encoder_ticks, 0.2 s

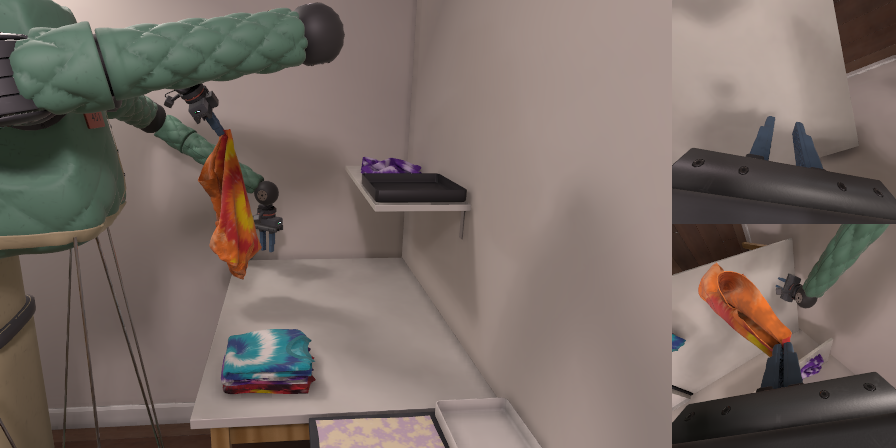R joints 102 -13 -90 120 -120 85 -35, 377 402 1345, 47 40 -79, 2 88 47, 2. L joints 5 81 -39 106 70 -61 74, 520 639 894, 0 0 -100, -76 64 0, 26. Torso joints 919. Base. Camera 443 -1068 1472, 19 94 -27, 98 -19 2
3204,1898,1027,3412,681,3015,1652,2,2102,2973,1607,3249,2839,1359,2894,26,919,0,0,2048

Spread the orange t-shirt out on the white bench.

3204,1898,1027,3412,681,3015,1651,0,2102,2973,1607,3249,2839,1359,2894,26,919,0,0,2048
